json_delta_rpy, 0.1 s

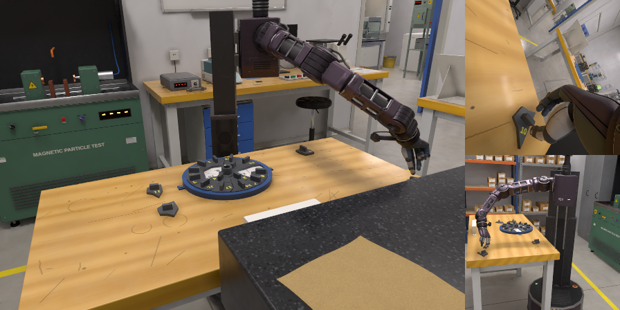R 457 -512 56, 21 -22 -95, 68 73 -1, 25, tips 12 21 105, 20 58 106, 6 58 105, -8 34 55, -18 32 50. Base. Camera -135 -1450 497, 4 93 -36, 100 -5 -3

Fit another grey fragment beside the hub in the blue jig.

{}
